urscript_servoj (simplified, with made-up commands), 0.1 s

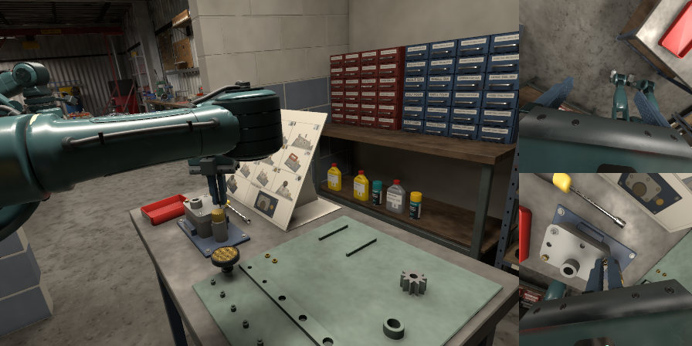R joints 88 34 -92 94 -91 87 -143, 485 -138 87, 0 0 -100, 39 -92 0, 9. L joints 98 77 -77 125 104 -106 50, 337 319 214, 0 0 -100, 0 -100 0, 110. Torso joints 409. Base. Camera 11 -631 376, 75 57 -33, 58 -81 -10
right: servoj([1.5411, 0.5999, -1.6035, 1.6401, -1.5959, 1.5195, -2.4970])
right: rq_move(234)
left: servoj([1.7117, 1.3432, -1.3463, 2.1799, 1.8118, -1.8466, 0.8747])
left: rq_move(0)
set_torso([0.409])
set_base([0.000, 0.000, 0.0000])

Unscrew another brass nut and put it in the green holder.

right: servoj([1.5447, 0.6017, -1.6009, 1.6433, -1.5930, 1.5238, -2.4596])
right: rq_move(255)
